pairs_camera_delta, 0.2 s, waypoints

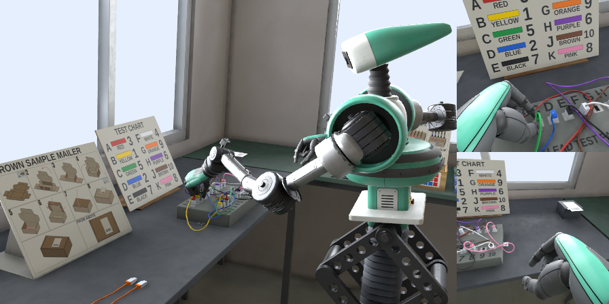R 271 34 2171, -50 85 -14, -63 -25 74, 9, tips 15 30 124, 15 64 125, 6 43 75, -10 41 66, -21 39 60. L -98 146 1982, 10 78 62, 97 8 -24, 1, tips 14 -35 125, 16 -57 126, 6 -45 63, -10 -43 56, -22 -42 51. Base. Camera 635, 6 -98 -21

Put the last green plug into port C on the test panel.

R: position x=+0 y=+0 z=+0 grip=+1 thumb thumb_x=+0 thumb_y=+0 thumb_z=+0 index index_x=-1 index_y=+1 index_z=+0 middle middle_x=+0 middle_y=+0 middle_z=+0 little little_x=+0 little_y=+0 little_z=+0 | L: position x=-1 y=+9 z=+0 rotation rx=-0.3 ry=-0.1 rz=-0.3 grip=-1 thumb thumb_x=+5 thumb_y=-33 thumb_z=-15 index index_x=+7 index_y=+32 index_z=-16 middle middle_x=+0 middle_y=+0 middle_z=+0 ring ring_x=+0 ring_y=+0 ring_z=+0 little little_x=+0 little_y=+0 little_z=+0 | base forward=+0 left=+0 turn_left=+0.0
